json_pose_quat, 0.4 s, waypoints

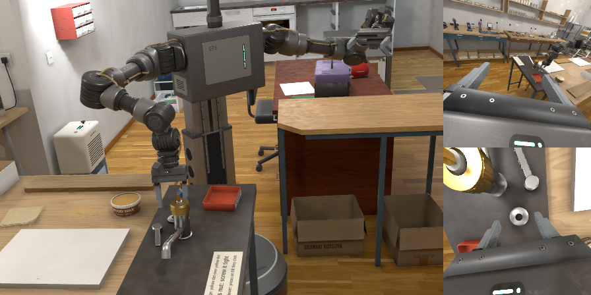R 500 -451 65, 23 -12 -97, -55 -83 -3, 71. L 533 343 450, 44 -88 -17, -90 -44 -4, 110. Base. Camera 1801 -945 800, -82 43 -37, 49 87 -8
{"right": {"position": [0.500, -0.451, 0.065], "rotation": [0.023, 0.949, -0.287, 0.128], "gripper": 0.071}, "left": {"position": [0.533, 0.343, 0.450], "rotation": [0.329, 0.641, -0.414, 0.556], "gripper": 0.110}, "base": [0.000, 0.000, 0.000]}

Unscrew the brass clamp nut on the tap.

{"right": {"position": [0.536, -0.458, 0.154], "rotation": [0.012, 0.872, -0.485, 0.068]}, "left": {"position": [0.534, 0.343, 0.450]}}
